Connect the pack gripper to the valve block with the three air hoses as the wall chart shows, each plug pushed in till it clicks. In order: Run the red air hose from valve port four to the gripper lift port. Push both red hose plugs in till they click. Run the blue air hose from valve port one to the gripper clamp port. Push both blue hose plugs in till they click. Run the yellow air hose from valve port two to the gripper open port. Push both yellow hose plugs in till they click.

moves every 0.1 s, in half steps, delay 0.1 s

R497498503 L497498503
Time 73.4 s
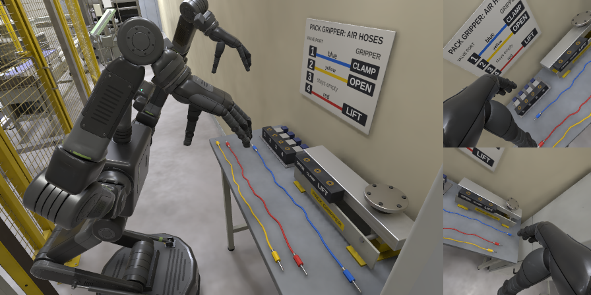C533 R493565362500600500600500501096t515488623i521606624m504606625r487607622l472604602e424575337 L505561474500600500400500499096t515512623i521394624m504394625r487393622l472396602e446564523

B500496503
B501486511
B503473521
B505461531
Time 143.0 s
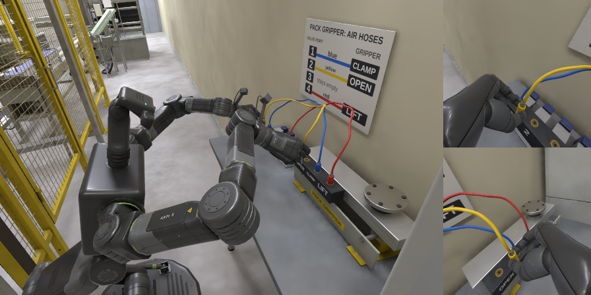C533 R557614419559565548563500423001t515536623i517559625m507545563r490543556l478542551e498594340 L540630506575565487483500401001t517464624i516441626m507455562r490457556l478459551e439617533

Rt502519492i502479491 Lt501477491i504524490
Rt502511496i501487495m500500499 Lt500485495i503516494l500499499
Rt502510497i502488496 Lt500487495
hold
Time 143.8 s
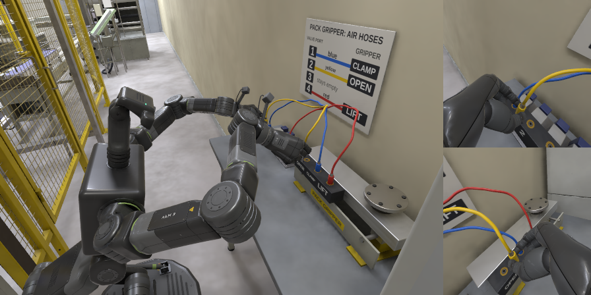C533 R558614419559564549564500423003t516535624i516559625m507545562r490543556l478542550e498594339 L540630506575565487483500401002t515465624i516441626m507455562r490457556l478458550e439617534

R499498498 L499498498
hold
hold
hold
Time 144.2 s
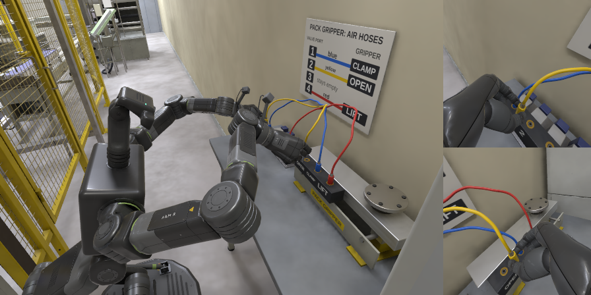C533 R558614419559564549564500423003t516535624i516559624m507545562r490543556l478542550e498594339 L541630506575564487483500401002t516465624i516441626m507455562r490457556l478458550e439617533

R512504517501500497500 L520502487503500501500
R524508535503500497500 L540508478504500500500
R529514542505500496500 L549514476507500501500
R524512533 L539512480506500499500
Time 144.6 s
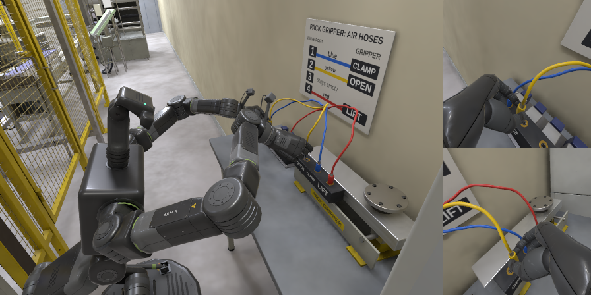C533 R561615424560563549564500423003t516535624i516559624m507545562r490543556l478542550e499595343 L546632503575565488483501401002t516465624i516441626m507455562r490457556l478458550e443617531

R511506519 L520504487
R501498506501500497500
Lt501485495i503515495l501500501
R497498497
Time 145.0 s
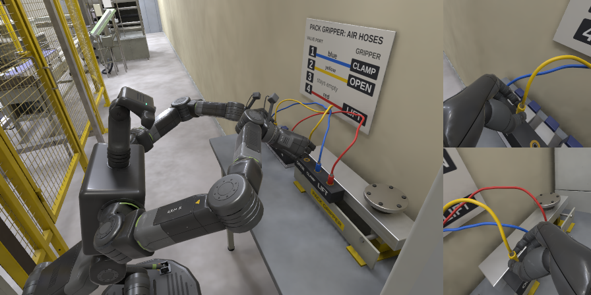C533 R564616428561562550564500423003t516535624i516559624m507545562r490543556l478542550e500597348 L550633502575565489483504402002t516465624i516441626m507455562r490457556l478458550e448618528

Rt500512496m500500501
hold
hold
hold
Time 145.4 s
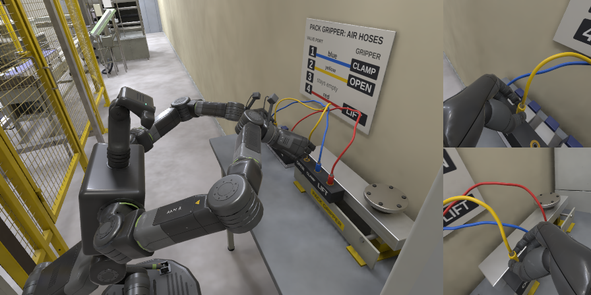C533 R564617427561561550564500423002t515535624i516560625m507545563r490543556l478542550e500597347 L550633502575565489483504402002t516465624i517441626m507455562r490456556l478458551e447618528

hold
hold
hold
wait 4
R497498499497500503500 L501498497500500511500
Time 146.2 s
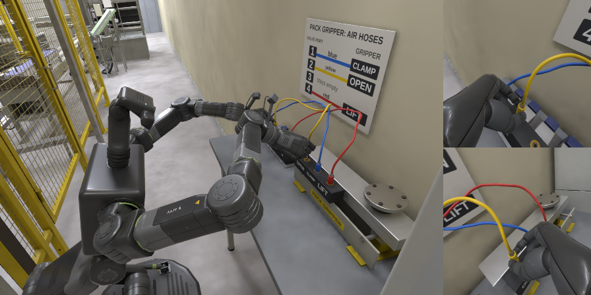C533 R564617427561561550564500423002t515535624i516560625m507545563r490543556l478542550e500597347 L550633502575565489483504402002t516465624i517441626m507455562r490456556l478458551e447618528

R498500501494500507500 L501502497501500517500
R500504500 L501504497500500515500t501484495i502517494
R499508498 L497508499501500506500t501485495i501515494
R499512498 L499510498
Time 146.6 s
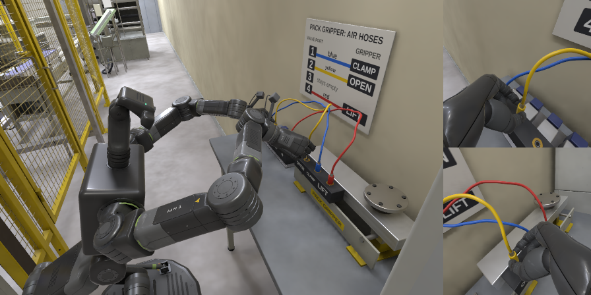C533 R564618428559565548564500423002t515535624i516560625m507545563r490543556l478542550e500596349 L550634502569571490483502402002t516465624i517441626m507455562r490456556l478458551e449617526

R497512499 L499514498e500502500
R499514498 L499514498
R498514496 L497512499
R498516496 L497516499
